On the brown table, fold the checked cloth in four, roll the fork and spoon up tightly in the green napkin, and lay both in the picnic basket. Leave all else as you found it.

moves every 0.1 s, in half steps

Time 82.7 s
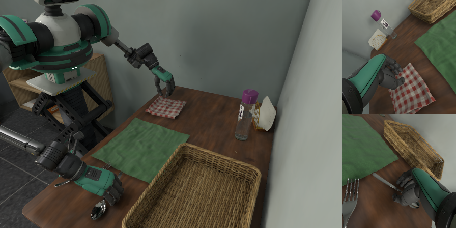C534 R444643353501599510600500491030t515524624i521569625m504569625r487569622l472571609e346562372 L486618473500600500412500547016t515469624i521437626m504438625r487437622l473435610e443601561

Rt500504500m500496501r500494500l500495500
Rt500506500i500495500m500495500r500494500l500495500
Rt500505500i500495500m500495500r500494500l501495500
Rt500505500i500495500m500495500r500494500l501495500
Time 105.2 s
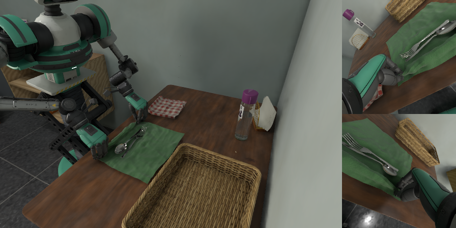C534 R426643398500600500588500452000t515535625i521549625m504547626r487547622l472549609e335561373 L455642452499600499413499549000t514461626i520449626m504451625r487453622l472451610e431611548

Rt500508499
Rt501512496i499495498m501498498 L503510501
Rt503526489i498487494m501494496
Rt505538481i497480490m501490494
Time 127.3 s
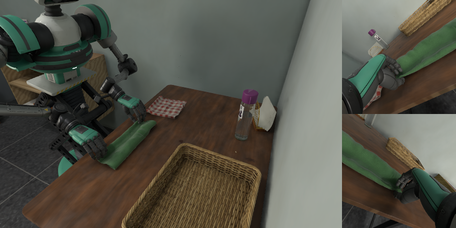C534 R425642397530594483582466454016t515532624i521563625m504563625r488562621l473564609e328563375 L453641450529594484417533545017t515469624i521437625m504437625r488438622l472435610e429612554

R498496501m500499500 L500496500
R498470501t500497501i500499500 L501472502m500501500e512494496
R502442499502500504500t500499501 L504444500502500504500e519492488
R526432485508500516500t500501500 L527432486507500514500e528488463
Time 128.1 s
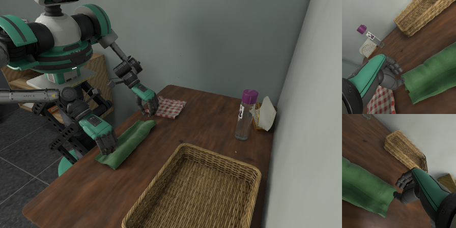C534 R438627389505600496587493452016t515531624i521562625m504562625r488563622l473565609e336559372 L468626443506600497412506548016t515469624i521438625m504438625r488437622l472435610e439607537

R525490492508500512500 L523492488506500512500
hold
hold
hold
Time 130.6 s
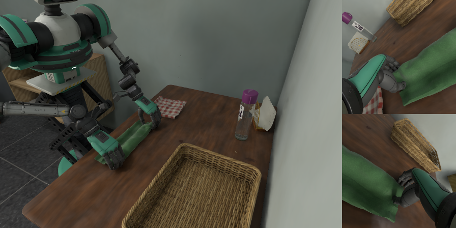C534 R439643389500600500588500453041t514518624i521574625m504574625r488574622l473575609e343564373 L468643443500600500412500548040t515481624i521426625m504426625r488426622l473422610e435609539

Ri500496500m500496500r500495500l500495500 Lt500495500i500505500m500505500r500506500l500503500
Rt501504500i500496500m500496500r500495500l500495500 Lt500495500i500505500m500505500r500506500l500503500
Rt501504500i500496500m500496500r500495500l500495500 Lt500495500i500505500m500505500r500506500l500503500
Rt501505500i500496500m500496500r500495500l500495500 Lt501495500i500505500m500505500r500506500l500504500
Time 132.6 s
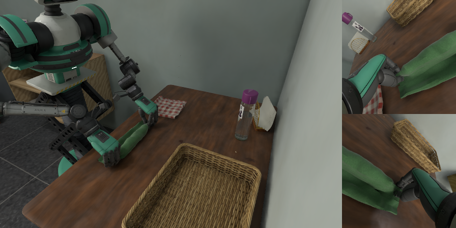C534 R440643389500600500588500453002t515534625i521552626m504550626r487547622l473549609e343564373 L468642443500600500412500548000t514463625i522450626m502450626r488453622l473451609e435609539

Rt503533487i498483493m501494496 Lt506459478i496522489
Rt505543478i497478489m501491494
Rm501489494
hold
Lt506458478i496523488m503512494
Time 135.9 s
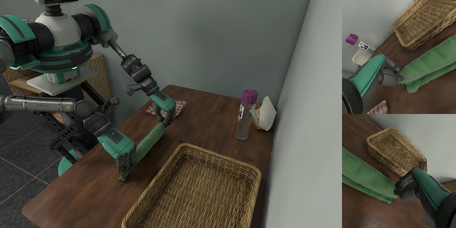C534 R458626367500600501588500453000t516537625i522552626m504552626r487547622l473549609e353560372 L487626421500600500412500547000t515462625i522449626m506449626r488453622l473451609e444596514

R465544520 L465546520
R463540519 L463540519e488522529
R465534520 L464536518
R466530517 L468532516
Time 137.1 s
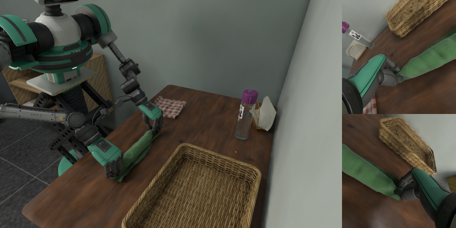C534 R445640374500600501588500453000t516537625i522552626m504552626r487547622l473549609e344562372 L474640428500600500412501547000t515462625i522449626m506449626r488453622l473451609e438605524

hold
L499498503
R498496501
hold
hold
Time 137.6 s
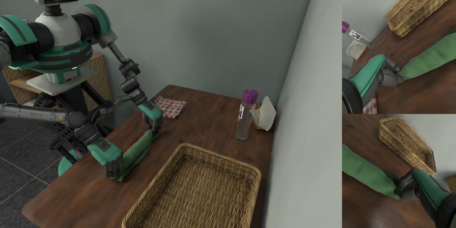C534 R445640374500600501588500453000t516537625i522552626m504552626r487547622l473549609e344562372 L474640428500600500412500547000t515462625i522449626m506449626r488453622l473451609e438605524

R500500500
hold
Rt504536482i497481491m501491495r500502500l499502500 Lt505463482i497521490m499511494r500498500l499498500
Rt501518492i499498498m500501497r499510501l499506501 Lt503482492i498506497m498500497r500492500l498491501
Rt500495499i499511500m500512500r500515500l499516501 Lt501505499i499488500m498487499r499482501l498483501
Rt499486500i499516500m500515500r500517501l500518500 Lt500514499i500484500m499481500r500479501l500483500
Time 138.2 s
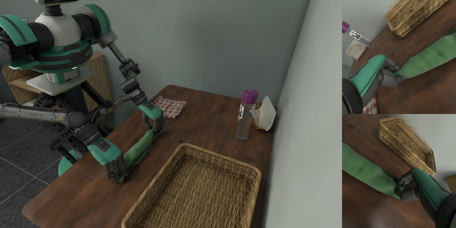C534 R445640374500600501588500453007t516538623i521559626m504561625r487559622l471561610e344562372 L474640428500600500412500547006t515462624i521443626m504440625r487440622l471438610e438605524

Rt499482501i499515499m500514500r501510499l501512499 Lt500518501i500484499m500484500r500487500l501490499
Rt499489500i500508499m500506499r500508499l501507499 Lt500511500i500491499m500493499r500494499l501493499
Rt500497500m500501500l501504500 Lt500503500m500500499
Rl500503500 Lr500499500
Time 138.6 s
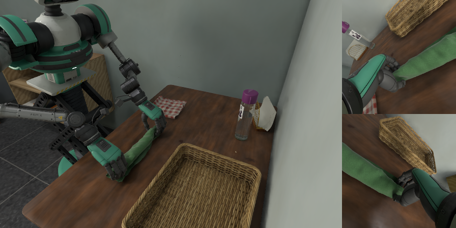C534 R445640374500600501588500453031t515524624i521570625m504570625r487570621l473571609e344562372 L474640428500600500412500547031t515476624i521430625m504430625r487430622l472429609e438605524

R500490500i500499500 L498492501
R500474500 L498478501
R500452504 L501460502
R502436513 L501446502
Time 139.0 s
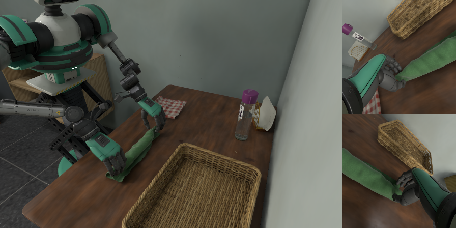C534 R445633375500600501588500453030t515524624i521569625m504569625r487570621l472572609e343561372 L474634429500600500412500547031t515476624i521430625m504431625r487430622l472429609e439604523

R509436536500494500500 L503442519500502500500
R518454570502488499500 L506446542498506501500
R527474601502486499500e536502500 L513462570499512503500
R530490615504484498500e548508502 L519482589497514504500
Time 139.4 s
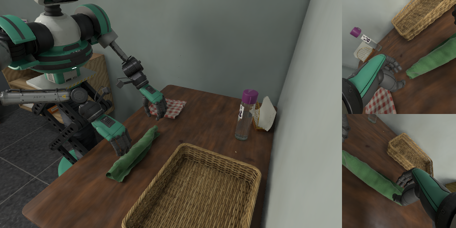C534 R450625390501600502592500460030t515524624i521569625m504569625r487570621l472572609e346559372 L476624438500600499415500552031t515476624i521430625m504431625r487430622l472429609e442604530

R533496620504482500500e559514506 L520496600497516504500
R533500620504482500500e565520509 L519500603497516504500
R533498620504482498500e570522514 L519498603497516504500e500490610
R531500621504482498500e573522519 L519498603497516504500e497480612
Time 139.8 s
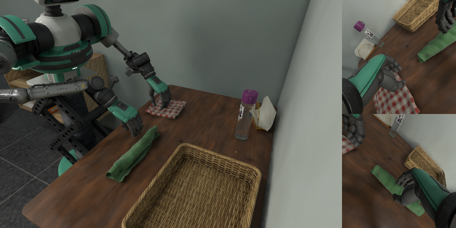C534 R456625416501600505596500472030t515524624i521569625m504569625r487570621l472572609e359563374 L480624460497600496421500561031t515476624i521430625m504431625r487430622l472429609e442604552

R533498620504482498500 L519498603497516504500
R532500619504484500500 L519500603499516503500
R532500619504484500500 L519500603499516503500
R530500620504482498500e578518543 L518500601497516504500
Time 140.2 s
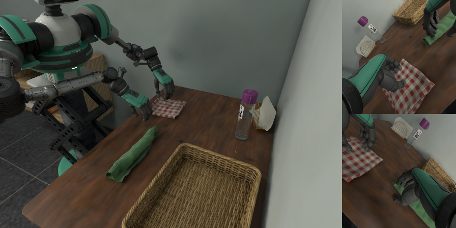C534 R463625441500600507599501484030t515524624i521569625m504569625r487570621l472572609e375568380 L484624481495600495429500570031t515476624i521430625m504431625r487430622l472429609e439597575

R530498620504482498500e579514549 L519500603497516504500
R533498620504482498500e577514555 L519498603497516504500
R529500609504484498500e568514557 L518498592497514504500
R523498589504488498500e552510550 L514498576499512503500
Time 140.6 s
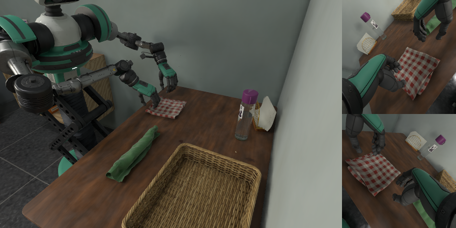C534 R470625464500600509600500497030t515524624i521569625m504569625r487570621l472572609e391571391 L488624501492599494437500577031t515476624i521430625m504431625r487430622l472429609e434584594

R515498560502492499500 L510498551499508503500
R507500526 L503500523
hold
R499498498502500499500
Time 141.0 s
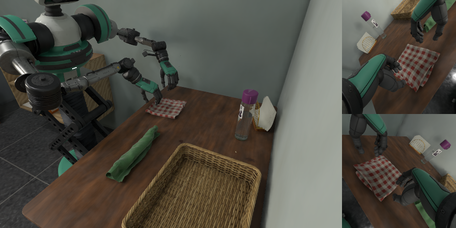C534 R471625470500600510600500499030t515524624i521569625m504569625r487570621l472572609e396572396 L488624506491599493439500579031t515476624i521430625m504431625r487430622l472429609e432578599

hold
R496504506500498500500t500494500i500506500m500506500r500506500l500506500 L492504497500498500500t500506500i500494500m500493500r500493500l501493500
R494512514500494500500t500491500i500509500m500509500r500509500l500509500 L478514496499494498500t500509500i500492500m500491500r500491500l501491500
R488522524500490500500 L460524491501490497500
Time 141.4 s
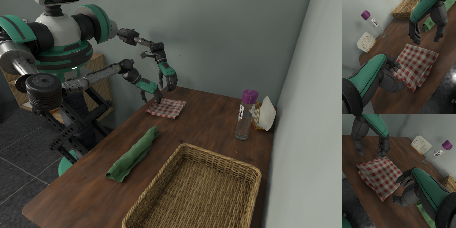C534 R470626471500599510600500501040t515519624i521574625m504575625r487576621l472578609e396572396 L487625505492599493437500578041t515481624i521425625m504425625r487424622l473422609e431578600

R482530534502486499500 L447532489502488499500l500497500
R482538534502486499500 L452540489500488500500
R489544522500490500500 L470546493500492500500
R495548512 L485548497500496500500
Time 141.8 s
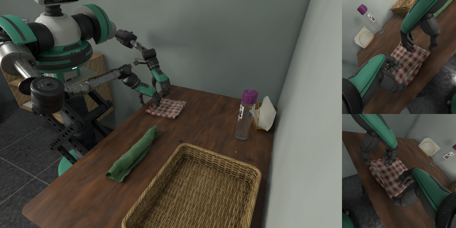C534 R467634477499599511599500510048t515515624i521578625m504578625r487579621l472581609e396576399 L477635503493599493431500573048t515485624i521422625m504422625r487421622l473419609e426582600

R498548505e497516508 L496548500
R500542500 L500542500
R502534499 L500534500
R500524500 L500522500
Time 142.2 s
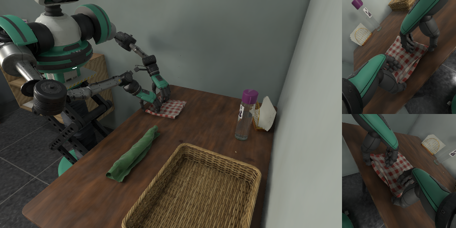C534 R467642478499599511599499510047t515515624i521578625m504578625r487579621l472581609e395580400 L477642503493599493431501572047t515485624i521422625m504423624r487421622l473419609e424586599

L498510501m500500501
R497508499
Rm500501501 Lm500499502
hold
Rt500506500i500495500m500496501r500495500l500495500 Lt500495500i500504500m500503501r500505500l500504500
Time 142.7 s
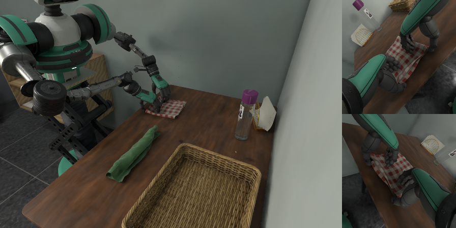C534 R467643478500599511599498510048t515515624i521578625m504578624r487579621l472581609e395580400 L477642503494600492431501572048t515485624i521422625m504423624r487421622l473419609e423586599

Rt500505500 L499510503m500504501
Rt500505500i500495500m500496501r500495500l500495500 Lt500495500i500504500r500505500l500504500
Rt500504500i500496500m500496501r500495500l500495500 Lt500496500i500504500m500504501r500505500l500504500
Rt500504500i500496500m500496501r500495500l500495500 Lt500496500r500505500l500504500
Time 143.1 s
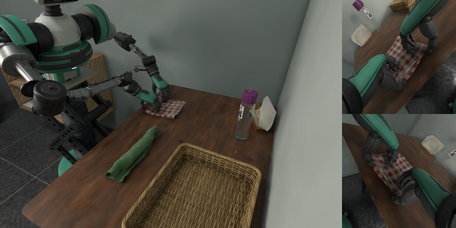C534 R467643478501599511599498510037t515521624i521572625m504574625r487573621l473574609e395580400 L477642503494600492431502572037t515480624i521427625m504427624r487427622l473425609e424586599

Rt500504500i500496500m500496500r500495500l500495500 Lt500496500i500503500m500503501r500505500l500504500
Rt500504500i500496500m500496500r500495500l500495500 Lt500496500i500504500m500503501r500505500l500504500
Rt500504500i500496500m500496500r500495500l500495500 Lt500496500m499503501r500506500l500505500
Rt500504500i500496500r500495500l500495500 Lt500496500i500504500m499503501r500506500l500505500
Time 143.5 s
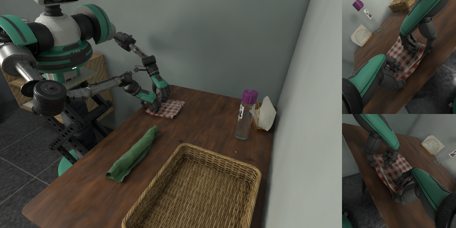C534 R467643478500599511599498511029t515525624i521567625m504571625r487568622l473569609e395580401 L477642503494599492431502573030t515476624i521431625m505430624r487432622l472429609e424586599

Rt500505500i500496500m499496501r500495500l500495500 Lt500496500i500503500m499503501r500506500l500505500
Rt500505500i500496500r500495500l500495500 Lt500496500i500504501m500498501r500506500l500505500
Rt499505500i500495500m499501501r500494500l500495500 Lt500495500r500506499l500506500
Rt499505500i500495500m500502500r500494500l500495500 Lt500495500i500505500r500507499l500506500
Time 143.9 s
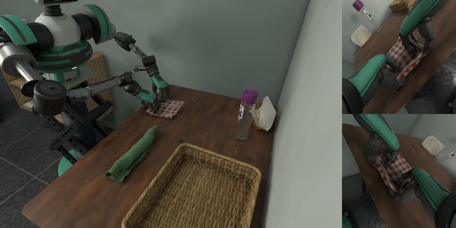C534 R467642478500599511599498511020t515531625i521561625m504569625r487563622l473561609e395580401 L477642503494599492431502573023t516471624i521435626m505431625r487438622l472437609e424586599

Rt500505500i500495500r500493499l500495500 Lt499495500i500508499r500506499l500506500
Rt500506500i500494500r500497499l500495500 Lt499495500i500508499r500505500l500506500
Rt500506500i500493500l500495500 Lt500495500i500508499r500505500l500506500
Rt499507499i500492499l500494500 Lt500495500i500502499r500505500l501506500
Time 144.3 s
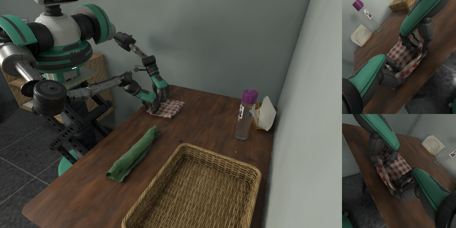C534 R467642478500599511599499511014t516535625i522558627m504569624r487561622l472555609e395580401 L477642503494599492431502573016t515465625i522439626m505430625r487446622l472445610e424586599

Rt499508499i499496499l500494500 Lt500494500r500505500l501506500
Rt499505499i499494499l500498500 Lt500494500r500505500
Rt501518494i499487496m500497500r501496499l500506500 L500510504t500493499
Rt503531485i498478491m500492498r501494498 Lt500491499r501503500
